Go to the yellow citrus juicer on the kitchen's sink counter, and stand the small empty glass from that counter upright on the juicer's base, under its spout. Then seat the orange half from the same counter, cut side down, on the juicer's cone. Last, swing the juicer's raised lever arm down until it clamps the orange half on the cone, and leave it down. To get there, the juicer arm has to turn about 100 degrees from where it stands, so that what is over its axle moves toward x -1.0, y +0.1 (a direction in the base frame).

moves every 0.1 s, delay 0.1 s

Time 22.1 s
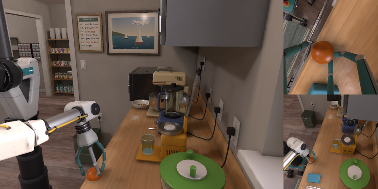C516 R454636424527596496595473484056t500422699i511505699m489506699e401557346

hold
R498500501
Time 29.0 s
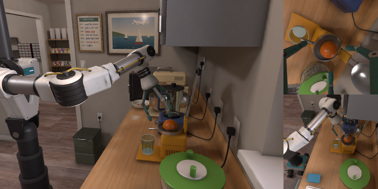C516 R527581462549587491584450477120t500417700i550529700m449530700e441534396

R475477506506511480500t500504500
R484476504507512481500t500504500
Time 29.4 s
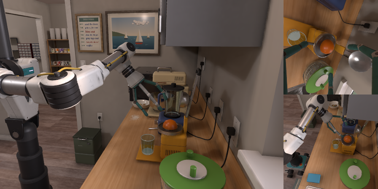C516 R520573463567574489567434465123t500421699i554531699m446531699e439534389

R507474500512513484500t500504500
R512474499513512484500t500504500e499506498
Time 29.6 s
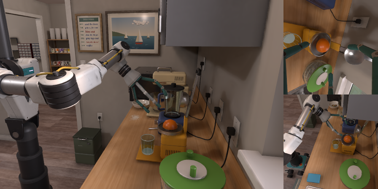C516 R520568463573567488557430457121t500423699i554531699m446531699e438533389

R516474499513512484500t500504500
R517474498514512485500t500505500
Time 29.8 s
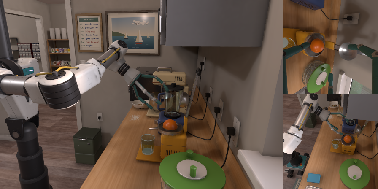C516 R522564463578561487547429448119t500426699i554531699m446531699e438533389

R518473499515511485500t500505500
R519473498516510484500t500504500e499499499
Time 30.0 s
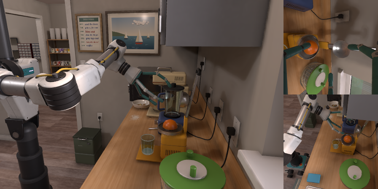C516 R526560462582556486537430439117t500429699i554531699m446531699e438534389

R520473498516510484500t500504500e499491498
R523472497516509483500t500504500e498488498
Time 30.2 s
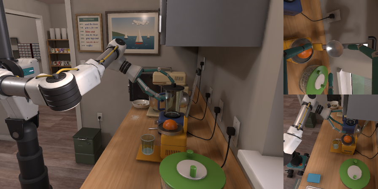C516 R529555461585550485528433432115t500432699i554531699m446531699e438535389

R525472497515508483500t500504500e499482498
R528471497515507483500t500503500e499478499
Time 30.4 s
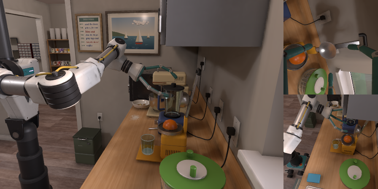C516 R533550461589543485518437424114t500435699i554531699m446531699e438532389

R529473497514506484500e499475501
R526475497511504487500e498473501
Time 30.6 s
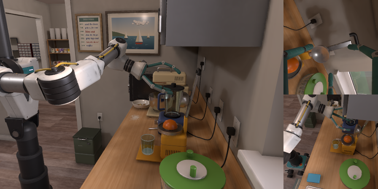C516 R538546460592536484508442419112t500437699i554531699m446531699e438529389

R521480498508503490500
R512487499
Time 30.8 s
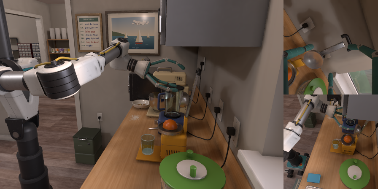C516 R543541459594529484501448415112t500437699i554531699m446531699e438525389

hold
R501497501501500499500
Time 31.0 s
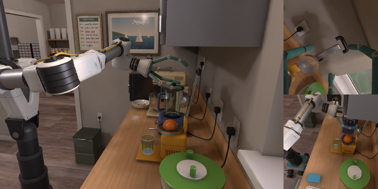C516 R545538459595526483498451413112t500437699i554531699m446531699e438522390

hold
hold
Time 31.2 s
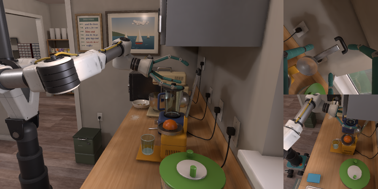C516 R546538458595525484498451413112t500437699i554531699m446531699e438522390

hold
Rt500502500i499499500m516491500
Rm513493501
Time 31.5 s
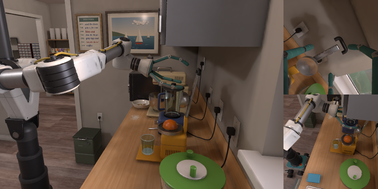C516 R546538458595525484498452413112t500438699i554531699m446531699e438522390

Rm516491499
Rm516491498
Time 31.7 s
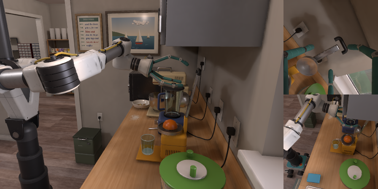C516 R546538458595525484498452413101t500439699i553531699m459524700e438522390

Rm516491498
Rm515491497
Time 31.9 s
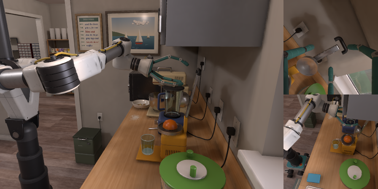C516 R546538458595525484498452413092t500439699i553531699m469518698e438522390

Rm515491496
Rm515491495
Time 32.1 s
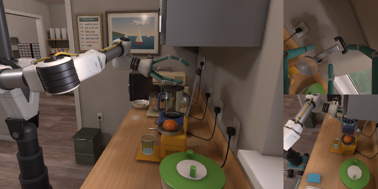C516 R546538458595525484498452413085t500439699i553531699m478513697e438522390

Rm515492494
Rm514492494
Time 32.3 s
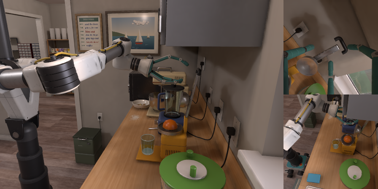C516 R546538458595525484498452413077t500439699i553531699m488507693e438522390

Rm514492493
Rm513492492
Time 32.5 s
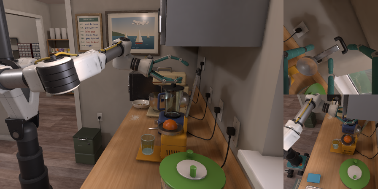C516 R546538458595525484498452413071t500439699i553531699m497502689e438522390

Rm513492492
Rm513493491
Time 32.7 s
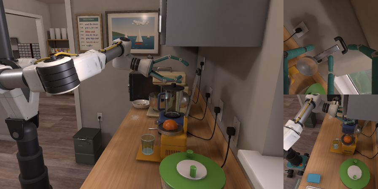C516 R546538458595525484498452413073t500439699i553531699m506496684e438522390

R506498501500500499500m512493491
R518498499500499499500m512493490e501494504
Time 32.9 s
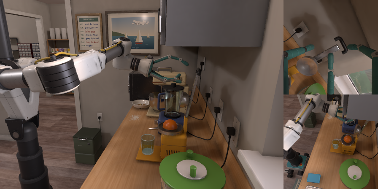C516 R546538458595525484498452413080t500439699i553531699m514492678e438522390

R534497497m511494490e501490508
R548496495500499499500m509495491e505491517
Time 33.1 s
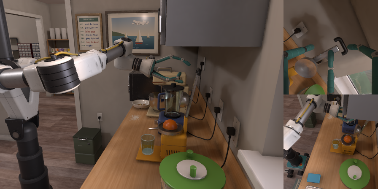C516 R549538458596525484498452413085t500439699i553531699m522487672e438522390

R549501494m505497492
R539510495m503498493
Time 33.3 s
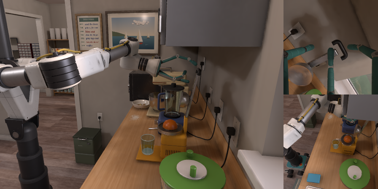C516 R557537457596524484498452413090t500439699i553531699m528484666e439520392

R519516498m502499494e502502507
R498516501m502499495e499496499
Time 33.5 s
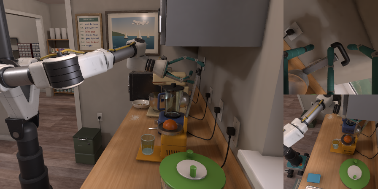C516 R564539456596524484498452412091t500439699i553531699m529483661e440520395

R480511504500500500500
R467506506500500501500
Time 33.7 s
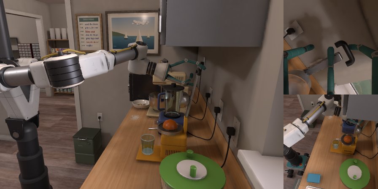C516 R564542456596524484498452413092t500439699i553531699m530483658e440520396

R458506507500500502500
R451510508500500503500i495497501
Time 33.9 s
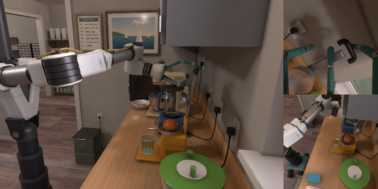C516 R559543457596524485498452412095t500439699i556533699m531482657e439519394

R448516509500500503500i489494502
R448522509500500504500i486492501
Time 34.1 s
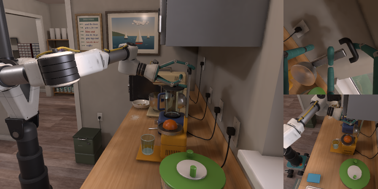C516 R551544458595526485499452412095t500439699i557533699m531482657e438518392

R450525508i489494500
R452528508500501503500i499499500
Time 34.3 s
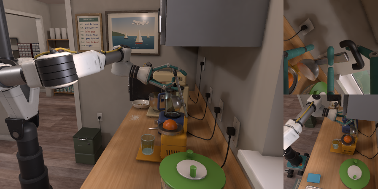C516 R543548459595527485500452412087t500439699i547527700m531482657e437518389

R455533508501501503500i505503500
R459537507501501505500i507504500
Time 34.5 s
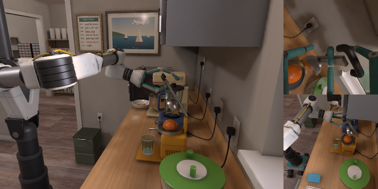C516 R535553461595529485501452412087t500439699i545526700m531482657e437520388

R464541507501500506500m499501500
R468544506501500507500i503502499m499502500
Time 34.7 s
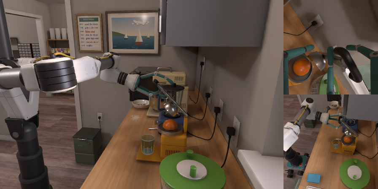C516 R528560462594531485502453412090t500439699i550529700m531482657e437522387

R473544505501500507500i502501500m499503501
R479543504501500507500m500503502
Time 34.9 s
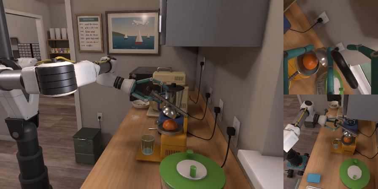C516 R523567463593535485504453412091t500439699i552530699m530482656e437525387

R484539503501500507500m500503503
R489535502500500506500m501503503
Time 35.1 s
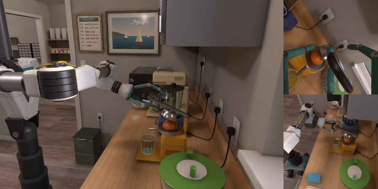C516 R520574463591538486505454411091t500439699i553530700m530483657e438528387

R492530502500500505500m502502503
R495526501501500504500m503502501
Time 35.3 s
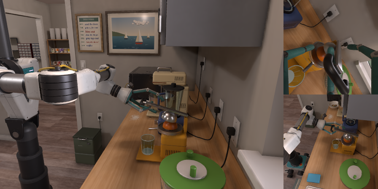C516 R518581464590541486507454411091t500439699i553530700m530483659e438531388

R496522501501500504500m503501499
R498519501m503500496
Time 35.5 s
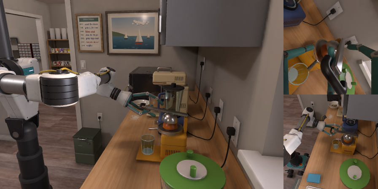C516 R517585464589543486508455411092t500439699i553530700m531483660e438533388

R498517501500500503500m502499494
R499515501m500500495
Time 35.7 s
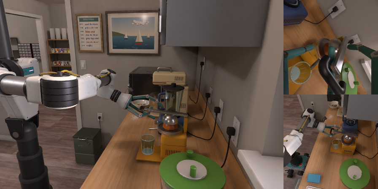C516 R517589464588545486508455411093t500439699i553530700m532483657e438534388

R499513501m498500496
R498511502500500501500m498500499
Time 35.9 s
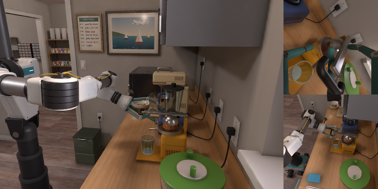C516 R517591463588546486509455411093t500439699i553530700m531482654e438536388

R498509502m498500503
Rm500500504
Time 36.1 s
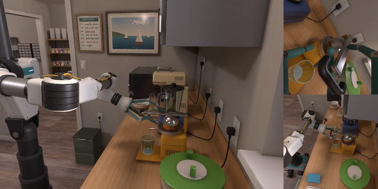C516 R517593463588546486509455411092t500439699i553531700m530482653e438537388

R499503501i497498500
Ri494496500
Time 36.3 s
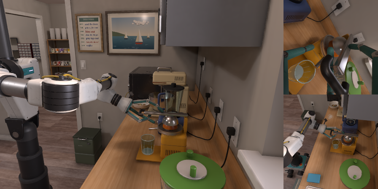C516 R517594464588546486509456411094t500439699i556532699m530482657e438538389

Ri491494500
Ri488492500
Rt500508500i489494500m470518528
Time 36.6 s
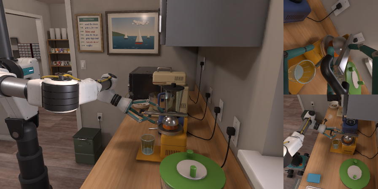C516 R517594464588546486509455411094t500439699i555532699m530482657e438538389

Rt500503500i493496501m429541541
Rt500495500i498499501m430541533
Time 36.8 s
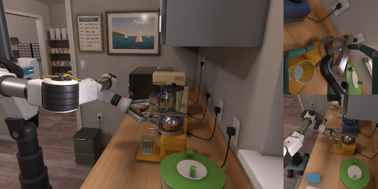C516 R517594463588546486509456411078t500444699i554531699m514492676e438538389

Rt500486500i503502501m444532512
Rt500484500i509505501m466520502
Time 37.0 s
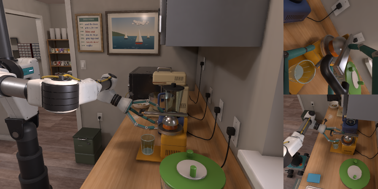C516 R517594464588546486509455411101t500439699i556532699m462522698e438538389

Rt500486500i513508500m477513501
Ri511506500
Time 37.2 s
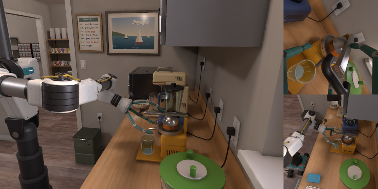C516 R517595463588546486509455411129t500428700i562536700m440535699e438538389

Rt500496500i504503499
Ri500500499
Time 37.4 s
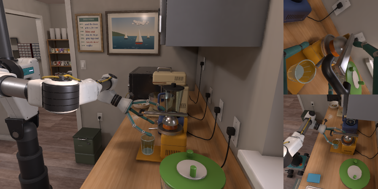C516 R517595463587546486509456411144t500422700i569540700m433539700e438538389

Ri499499500
R497498502
R488498503501500503500
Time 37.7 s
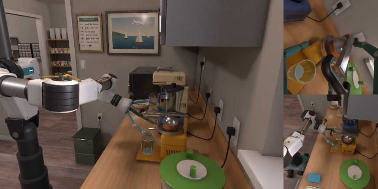C516 R517594464587546486509456411144t500422700i568539699m433539700e438538389

R475497505501500507500
R459494507502500511500
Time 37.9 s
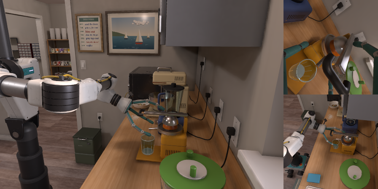C516 R515594464587548486510456411144t500422700i568539700m433539700e438538389

R446491509502500515500
R439482510502500518500
